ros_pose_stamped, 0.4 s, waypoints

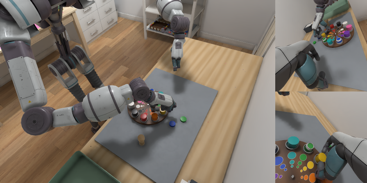R 696 -9 49, 0 0 -100, 82 57 0, 20, tips 24 30 133, 26 85 135, 9 55 79. L 614 285 118, 0 -1 -100, -51 86 -1, 28, tips 25 -25 133, 25 -91 135, 9 -54 93. Base. Camera 930 -486 846, -42 50 -76, 82 56 -8
right_pose: {position: {x: 0.6956, y: -0.0089, z: 0.0487}, orientation: {x: 0.462, y: 0.887, z: 0.001, w: 0.002}}
right_gripper: {position: 0.0204}
right_thumb: {thumb_x: 0.0243, thumb_y: 0.0295, thumb_z: 0.1330}
right_index: {index_x: 0.0255, index_y: 0.0855, index_z: 0.1352}
right_middle: {middle_x: 0.0086, middle_y: 0.0552, middle_z: 0.0792}
left_pose: {position: {x: 0.6141, y: 0.2850, z: 0.1181}, orientation: {x: 0.263, y: -0.965, z: 0.004, w: 0.003}}
left_gripper: {position: 0.0278}
left_thumb: {thumb_x: 0.0246, thumb_y: -0.0245, thumb_z: 0.1329}
left_index: {index_x: 0.0245, index_y: -0.0914, index_z: 0.1350}
left_middle: {middle_x: 0.0087, middle_y: -0.0540, middle_z: 0.0930}
base: {forward: 0.0000, left: 0.0000, turn_left: 0.000}

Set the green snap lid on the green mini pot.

right_pose: {position: {x: 0.7230, y: -0.0014, z: 0.0708}, orientation: {x: 0.478, y: 0.879, z: 0.001, w: 0.002}}
right_gripper: {position: 0.0277}
right_thumb: {thumb_x: 0.0243, thumb_y: 0.0245, thumb_z: 0.1330}
right_index: {index_x: 0.0245, index_y: 0.0915, index_z: 0.1352}
right_middle: {middle_x: 0.0086, middle_y: 0.0538, middle_z: 0.0917}
left_pose: {position: {x: 0.6140, y: 0.2850, z: 0.1180}, orientation: {x: 0.263, y: -0.965, z: 0.004, w: 0.003}}
left_gripper: {position: 0.0281}
left_thumb: {thumb_x: 0.0247, thumb_y: -0.0241, thumb_z: 0.1328}
left_index: {index_x: 0.0245, index_y: -0.0920, index_z: 0.1345}
left_middle: {middle_x: 0.0088, middle_y: -0.0541, middle_z: 0.0928}
base: {forward: 0.0000, left: 0.0001, turn_left: 0.000}
